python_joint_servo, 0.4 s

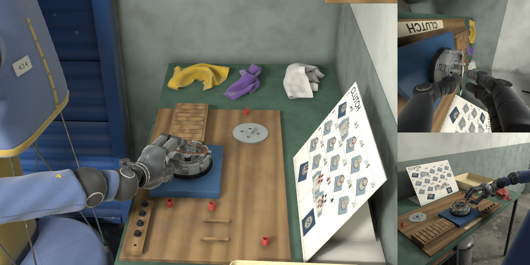R joints 88 75 -104 125 -10 24 70, 644 -157 924, 19 94 -28, 6 28 96, 8, tips 0 -16 176, 15 14 178, -15 14 178. Torso joints 555. Base. Camera 1049 -1318 1805, -23 80 -56, 96 26 -3
arm.servo_j([1.531, 1.305, -1.822, 2.178, -0.179, 0.425, 1.224])
arm.gripper.move(0.008)
arm.move_thumb(0.000, -0.016, 0.176)
arm.move_index(0.015, 0.014, 0.178)
arm.move_middle(-0.015, 0.014, 0.178)
torso.move(0.555)
base.move(0.000, 0.000, 0.000)

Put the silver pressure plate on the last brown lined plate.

arm.servo_j([1.691, 1.243, -1.785, 2.213, -0.583, 0.296, 1.288])
arm.gripper.move(0.009)
arm.move_index(0.015, 0.015, 0.178)
arm.move_middle(-0.015, 0.015, 0.178)
torso.move(0.561)
